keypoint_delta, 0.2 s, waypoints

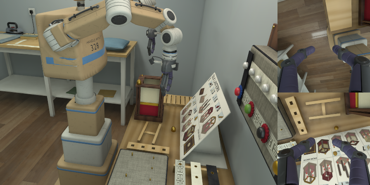R 135 417 895, -1 100 0, 43 0 90, 36, tips 0 -26 146, 0 26 146. L 91 383 1393, 0 100 1, -34 1 -94, 37, tips 0 27 146, 0 -26 146. Base. Camera 668, 1 43 90, 100 -3 0

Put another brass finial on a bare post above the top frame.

R500500501499499495503500504t500499500i500500500 L500500501499500495502500504t500500500i500500500 B514500556
